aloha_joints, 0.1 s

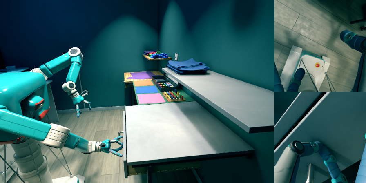R joints 68 15 -116 63 -18 -81 -41, 620 -130 679, 100 -8 -4, -4 1 -100, 0, tips 0 -4 121, 87 0 116, 0 6 122, -85 0 116. L joints 117 49 -123 141 -129 54 109, 369 160 812, 41 -7 -91, 86 -32 41, 80, tips 0 47 123, 96 0 108, 0 -47 123, -93 0 111. Torso joints 337. Base. Camera 607 -882 1298, 15 93 -33, 98 -17 -3
[2.037, 0.857, -2.141, 2.458, -2.258, 0.947, 1.908, 0.64, 0.000, 0.047, 0.123, 0.096, 0.000, 0.108, 0.000, -0.047, 0.123, -0.093, 0.000, 0.111, 1.179, 0.268, -2.016, 1.107, -0.311, -1.408, -0.707, 0.00, 0.000, -0.004, 0.121, 0.087, 0.000, 0.116, 0.000, 0.006, 0.122, -0.085, 0.000, 0.116, 0.337, 0.000, 0.000, 0.000]

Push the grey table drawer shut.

[2.037, 0.856, -2.141, 2.456, -2.257, 0.946, 1.907, 0.63, 0.000, 0.047, 0.123, 0.096, 0.000, 0.108, 0.000, -0.047, 0.123, -0.097, 0.000, 0.108, 1.180, 0.262, -2.012, 1.069, -0.310, -1.383, -0.702, 0.00, 0.000, -0.004, 0.120, 0.086, 0.000, 0.116, 0.000, 0.004, 0.122, -0.085, 0.000, 0.117, 0.337, 0.000, 0.000, 0.000]
